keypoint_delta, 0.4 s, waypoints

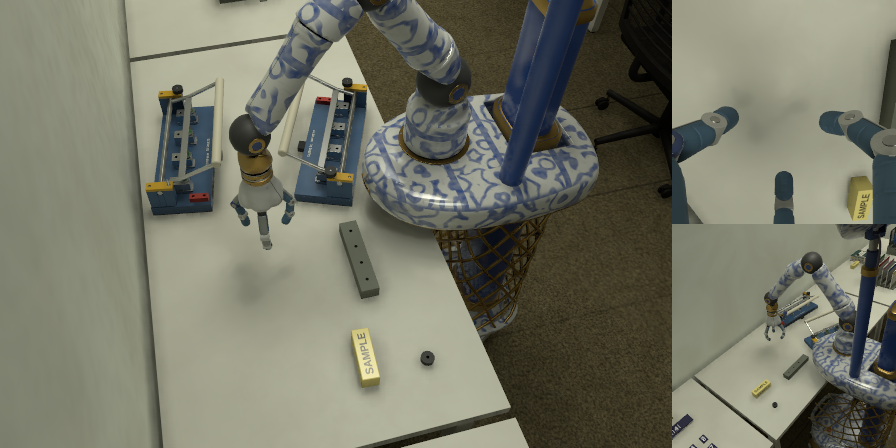R -145 1026 803, 4 100 -6, 90 -6 -43, 74, tips 0 -51 146, 37 21 147, -36 21 147. Base. Camera 1158, 0 78 62, 100 0 0

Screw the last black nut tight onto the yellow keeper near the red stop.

R601518427514497461484504546t500517500i491495500m508496500 B500500500
